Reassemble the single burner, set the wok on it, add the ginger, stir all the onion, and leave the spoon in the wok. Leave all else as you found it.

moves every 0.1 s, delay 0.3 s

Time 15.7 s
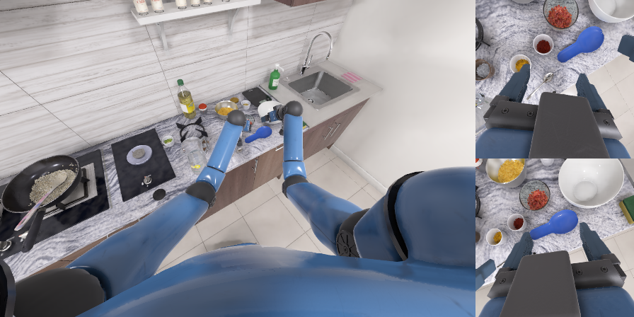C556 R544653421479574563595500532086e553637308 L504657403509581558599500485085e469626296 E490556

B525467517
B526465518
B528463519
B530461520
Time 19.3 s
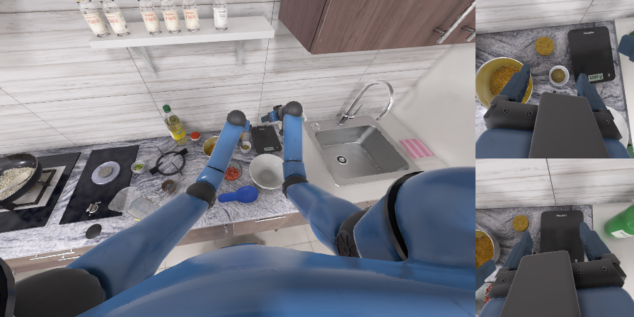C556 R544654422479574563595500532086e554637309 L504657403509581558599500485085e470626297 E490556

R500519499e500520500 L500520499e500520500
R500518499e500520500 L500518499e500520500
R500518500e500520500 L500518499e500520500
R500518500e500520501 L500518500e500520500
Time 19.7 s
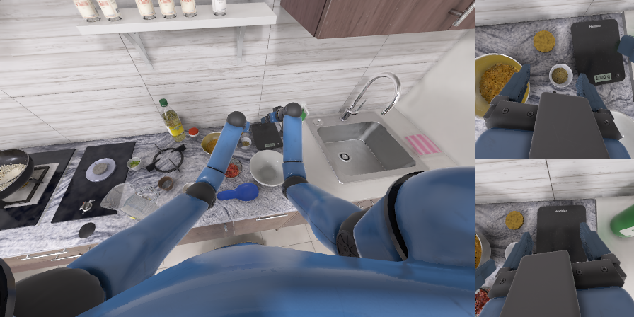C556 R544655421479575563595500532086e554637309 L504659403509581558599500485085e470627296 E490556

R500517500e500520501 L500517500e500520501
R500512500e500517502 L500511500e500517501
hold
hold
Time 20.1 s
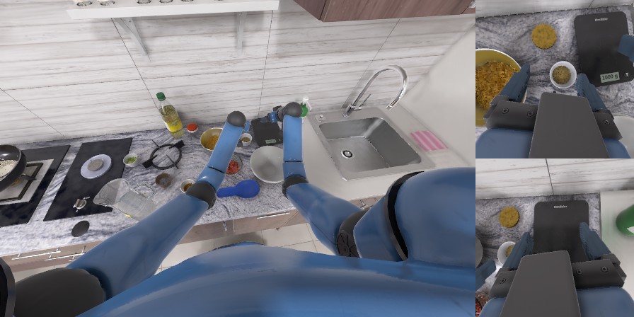C556 R544655421479574563595500532086e554637309 L504658403509581558599500485085e470627296 E490556

hold
hold
hold
L505506499
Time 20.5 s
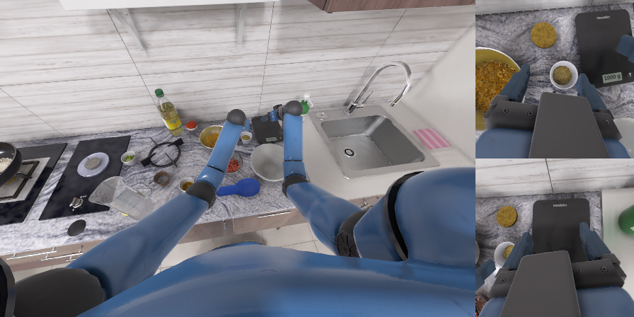C556 R544653422479574563595500532086e554637309 L504656403509581558599500485085e470626297 E490556

L510511498
L514516499500501500500
L516520500
L512522502
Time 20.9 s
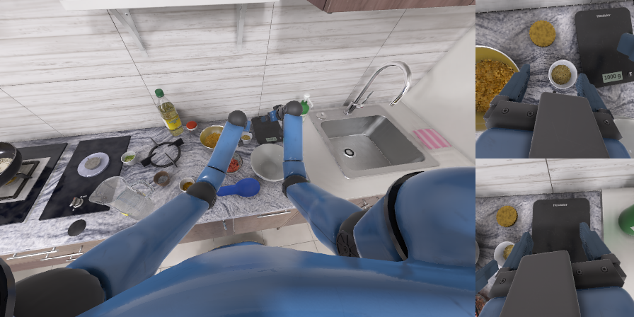C556 R544653421479575563595500532086e554637309 L507660403509581558599500485085e471626296 E490556

L506522504
L502521506
L501520506
L501517505
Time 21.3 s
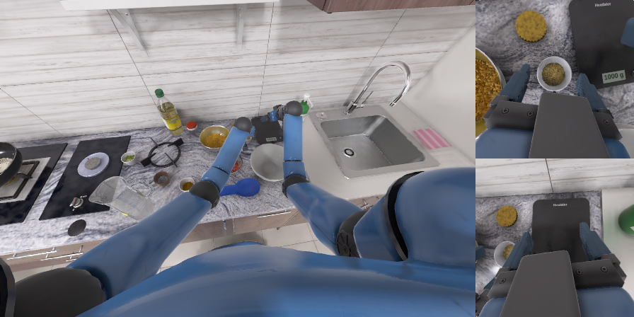C556 R544653422479574563595500532086e554637309 L511670404509581558599500484085e473624297 E490556

L501514504
L500507502
L500502500
hold
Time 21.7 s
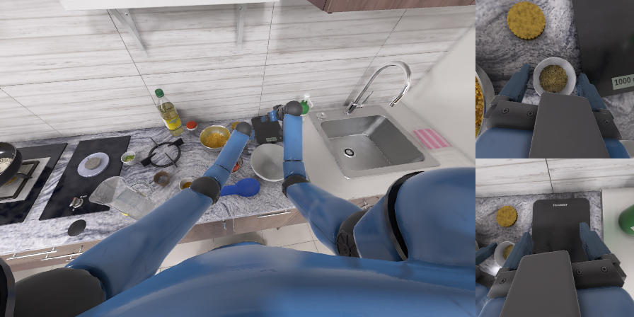C556 R544653422479574563595500532086e554637309 L512677407509581558599500484085e474621300 E490556

L500500500500500500474
hold
hold
hold
hold
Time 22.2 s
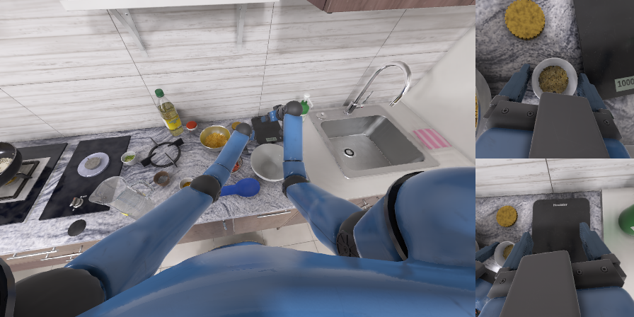C556 R544653422479574563595500532086e554637309 L512677407509581558599500484082e475621300 E490556

hold
hold
hold
hold
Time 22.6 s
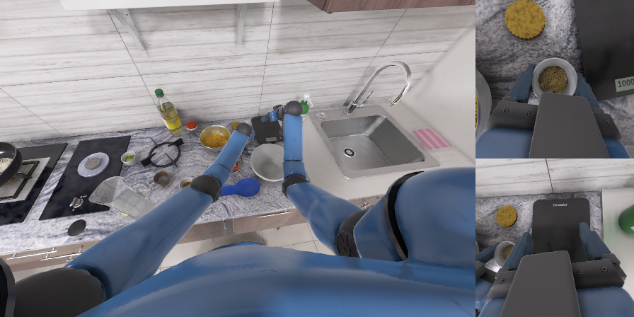C556 R544653422479574563595500532086e554637309 L512677407509581558599500484069e475621300 E490556

hold
L500491500
L500481500
L500470499
L499463499
L497459499
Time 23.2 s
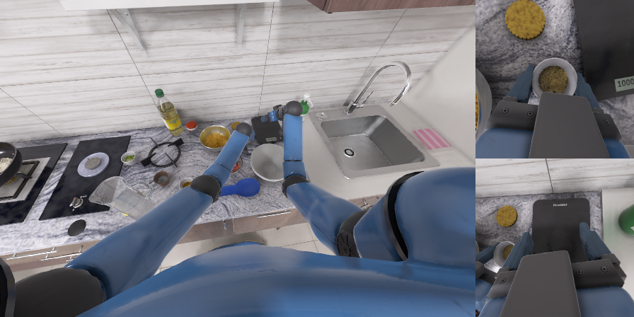C556 R544653421479575563595500532086e554637309 L512675407509581558599500484069e474621300 E490556

R499499500 L493459498
R492501501500499500500 L484462496500499500500
R484504503501498500500 L473465494500497500500
R473507505502496501500 L463471492500496500500
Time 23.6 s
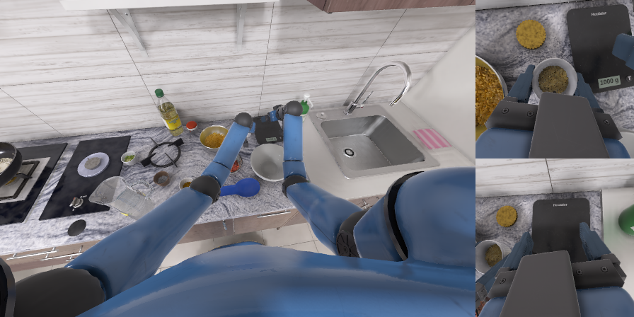C556 R544653422479574563595500532086e554637309 L511659407509581558599500484069e474621300 E490556

R464509506502495501500 L456476491500496500500
R459510507502495501500 L453479490500496500500
R458511506502495501500 L452478490500496500500
R460512504502496500500 L453479490500496500500
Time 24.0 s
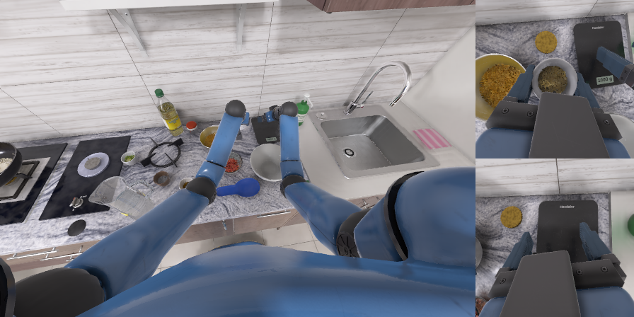C556 R535656423475573563593500536086e550637310 L498644403507581558599500488069e467626298 E490556

R462512501501497500500 L454479490500496500500
R464512499501498501500 L456480490500496501500
R467512497 L459481491500496501500
R474511496 L468486494500497500500
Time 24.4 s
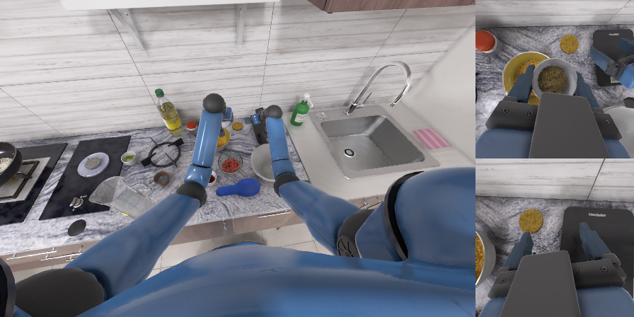C556 R517661425471572564591500542086e544636310 L477635399504581559600500494069e459629297 E490556

R482507496 L479490496500498500500
R490503498 L490495498
L498498499
hold
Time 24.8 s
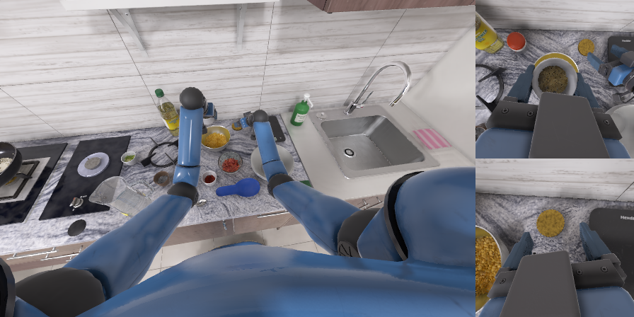C556 R504666424470571564590500543086e540636310 L462628395501581559600500499069e454629298 E490556

hold
hold
hold
R498505503
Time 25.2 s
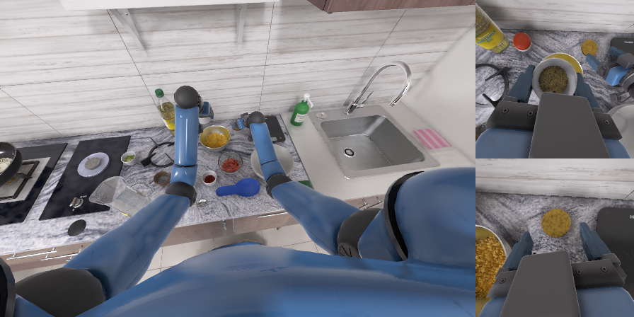C556 R502667424469571564590500543086e539636309 L460627395500581559600500499069e453629298 E490556

R496510508
R494514513
R493517515
R493517514
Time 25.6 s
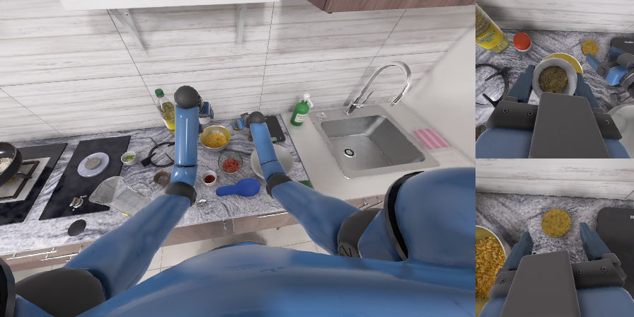C556 R502669426469571564590500543086e538634311 L460627395500581559600500499069e453629298 E490556

R493515513
R494512511
R496509508
R498505504
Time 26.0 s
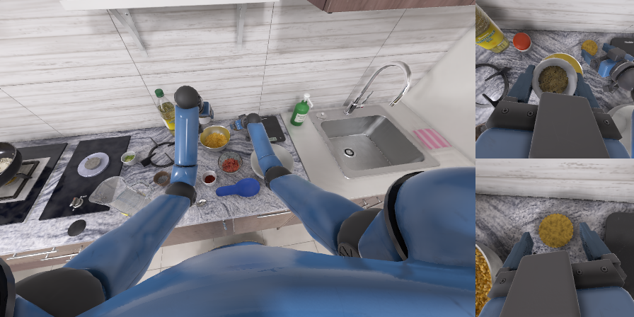C556 R498677432469571564590500543086e536628318 L460627395500581559600500499069e453629298 E490556

R500501501
R500500500500499500500
R500500500500499500473
R500500501500500500500
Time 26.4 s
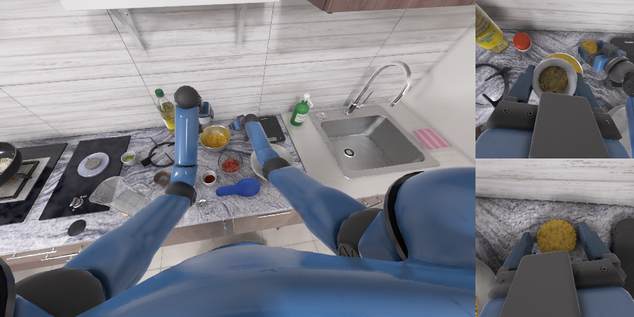C556 R497679435469571564590500543086e535624321 L460627395500581559600500499069e453629298 E490556

hold
hold
hold
hold
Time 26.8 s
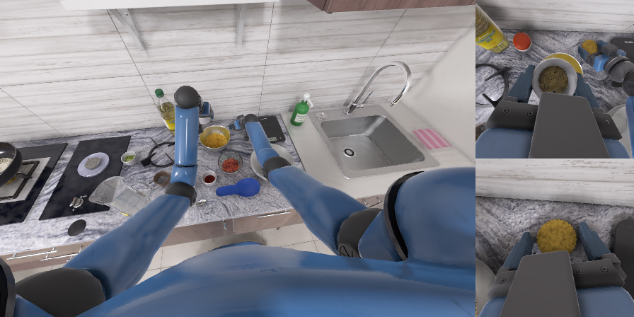C556 R497679435469571563590500544079e535624321 L460627395500581559600500499069e453629298 E490556

hold
hold
R500492500 L493494502500499500500
R500482500 L484488504500498500500
R500470499 L473480506500498500500
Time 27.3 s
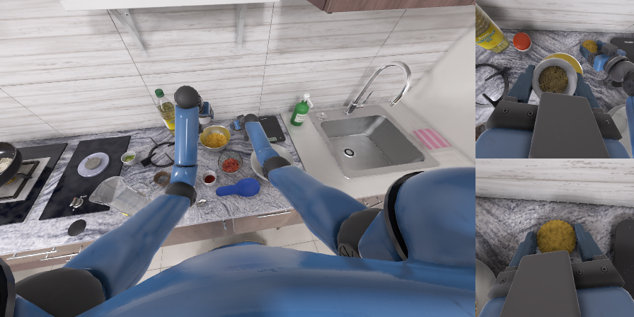C556 R497679435469571563590500544070e535624321 L460627395500581559600500499069e453629298 E490556

R501461498 L465474507500497500500
R501456498500501500500 L460469508500496500500
R503455497499502500500 L458469509500496500500
R504453495499503499500 L457469509500496500500
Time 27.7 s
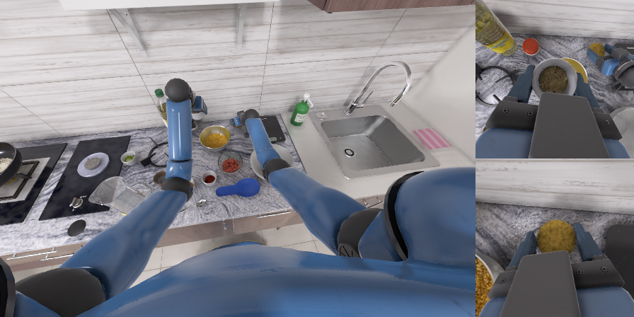C556 R497668434469571563590500544070e535626319 L449619397498581559600500503069e448624303 E490556

R506452494499503499500 L456470507500496500500
R507451492498504500500 L454473504500496500500
R508449492497504500500 L452476501500496501500
R508449491498504499500 L450480496501496501500
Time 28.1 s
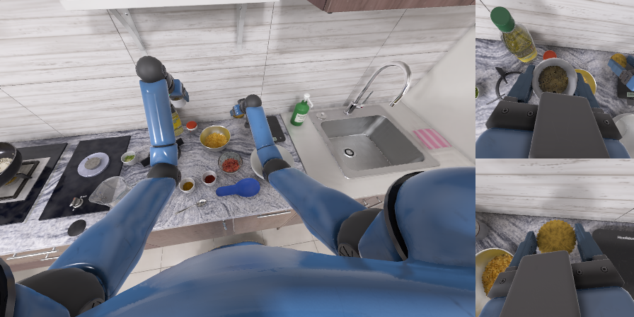C556 R499648432473572563592500540070e535625320 L430606401495581558600500509069e439614310 E490556

R508449491498505499500 L449484493501496500500
R508449491497505499500 L449488489500496500500
R508449492497504499500 L449491486500496500500
R509449492498504499500 L449493485500496500500
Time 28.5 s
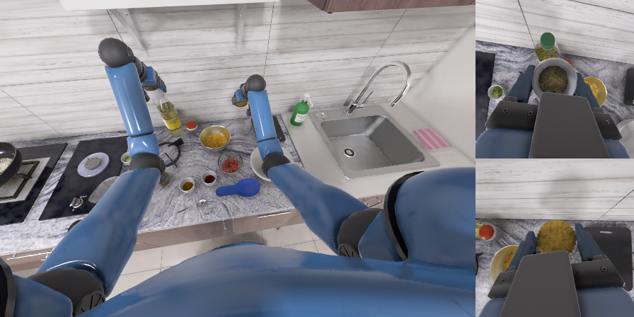C556 R503623428478575562595500533070e534620324 L405597400491581558599500515069e427607312 E490556

R509450491498505499500 L449494485500496500500
R508452491498505499500 L452494484500496500500
R507455492498504500500 L455495485500496501500
R505466494498503500500 L465496489500497501500
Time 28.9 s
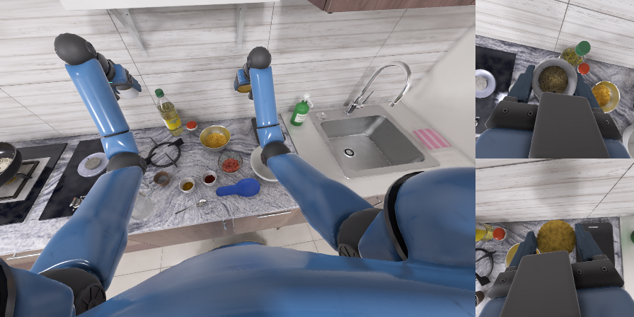C556 R507601424484578561597500526070e532611330 L382594393488581557598500521069e414604309 E490556

R504477496 L477497492500498500500
R503489498 L490498496
R502496499500501500500 L498499499
R501499500
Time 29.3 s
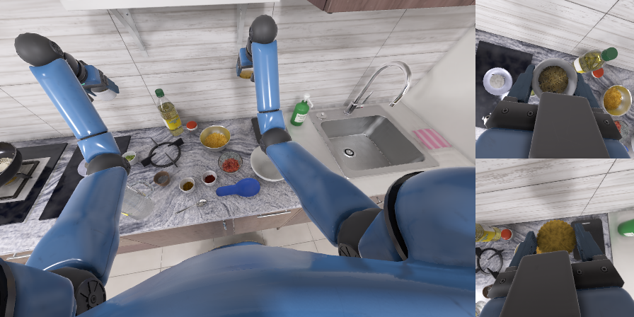C556 R509589422486579560597500523070e531601335 L369593389485581556597500525069e406602307 E490556

hold
hold
hold
L501499498
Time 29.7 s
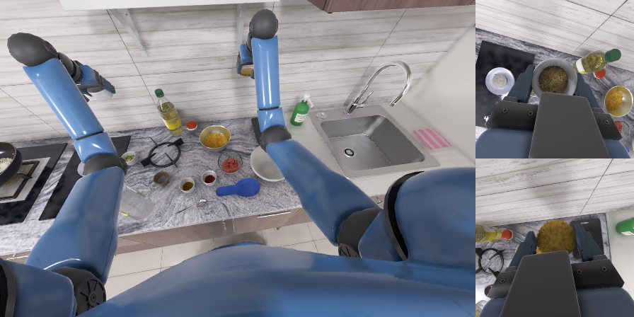C556 R509588422487579560598500522070e531601335 L369593388485581556597500525069e405602306 E490556

R500498499
hold
L500499499
hold
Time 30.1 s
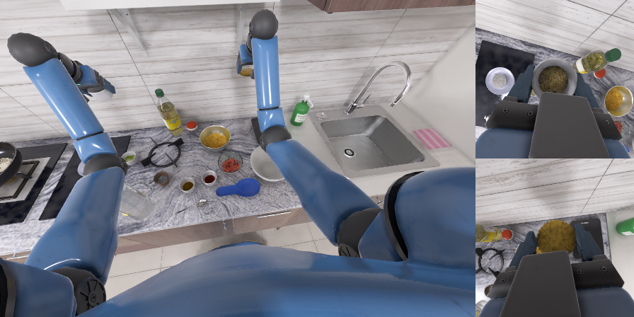C556 R509588422487579560598500522070e531601335 L369593388485581556597500525069e405602306 E490556

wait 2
B500504500
B500508500
L499499499 B500513500
B499517500
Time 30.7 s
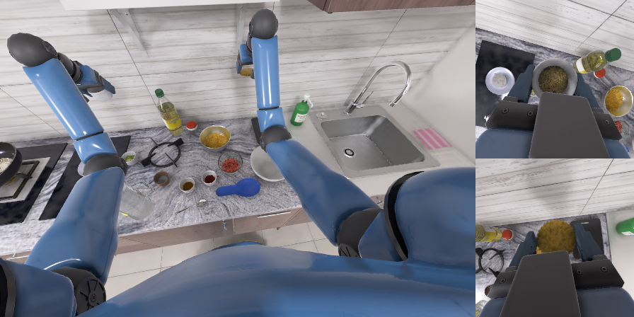C556 R509588422486579560598500522070e531601335 L368593388485581556597501525069e405602306 E490556

B499522500
B499525500
B499529501
B499533501
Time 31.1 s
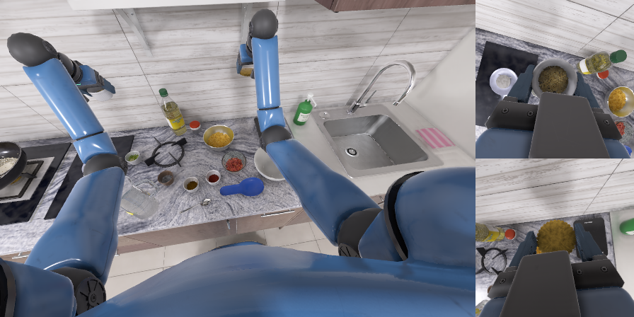C556 R509588422486579560598500522070e531601335 L369593388485581556597501525069e405602306 E490556

B499536500
B498539500
B498543500
B498547500
